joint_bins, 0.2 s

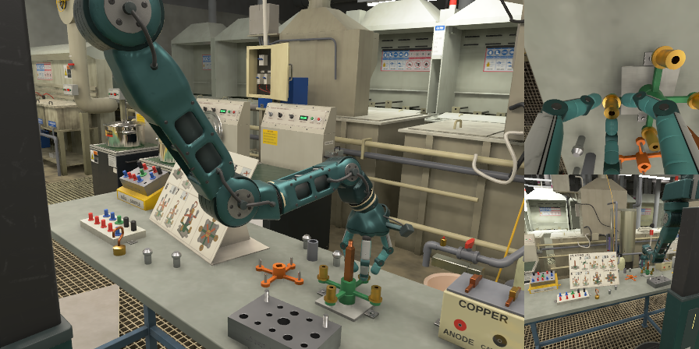R joints 14 24 77 -12 -63 -162, 564 -143 59, 0 0 -100, -86 51 0, 33, tips 0 -25 152, 22 12 152, -21 12 152. Torso joints 795. Base. Camera -225 -583 491, 70 68 -24, 70 -71 1

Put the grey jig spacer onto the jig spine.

128 129 138 129 118 126 63 128 126 128 129 129 128 127 129 128 128 128 128 128
